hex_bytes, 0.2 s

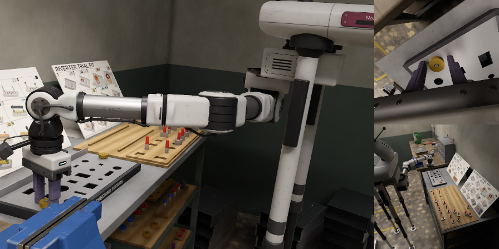R -277 393 741, 0 100 1, -81 0 58, 42. Camera 1294, 2 25 97, 100 -9 0

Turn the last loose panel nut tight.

7FD8028008008008009D5
